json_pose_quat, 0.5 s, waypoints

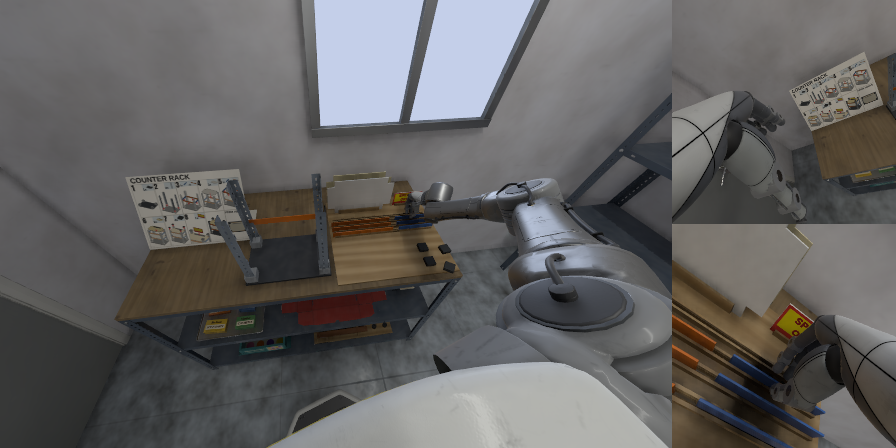R 675 -630 881, 3 0 -100, 97 -26 3, 13, tips 16 36 134, 25 65 136, 6 65 135, -12 65 131. L 537 441 1434, 0 0 -100, -100 0 0, 104, tips 9 10 133, 25 -112 135, 7 -113 135, -11 -113 131. Base. Head -23 47. Camera 129 -31 1600, 63 -26 -73, -39 -92 0
{"right": {"position": [0.675, -0.630, 0.881], "rotation": [0.009, 0.792, 0.610, 0.009], "gripper": 0.013, "thumb": [0.016, 0.036, 0.134], "index": [0.025, 0.065, 0.136], "middle": [0.006, 0.065, 0.135], "ring": [-0.012, 0.065, 0.131]}, "left": {"position": [0.537, 0.441, 1.434], "rotation": [0.001, 0.707, -0.707, -0.001], "gripper": 0.104, "thumb": [0.009, 0.010, 0.133], "index": [0.025, -0.112, 0.135], "middle": [0.007, -0.113, 0.135], "ring": [-0.011, -0.113, 0.131]}, "base": [0.000, 0.000, 0.000], "head": [-0.398, 0.819]}

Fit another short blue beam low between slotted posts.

{"right": {"position": [0.676, -0.630, 0.864], "rotation": [0.011, 0.792, 0.610, 0.009], "ring": [-0.012, 0.066, 0.131]}, "head": [-0.400, 0.820]}
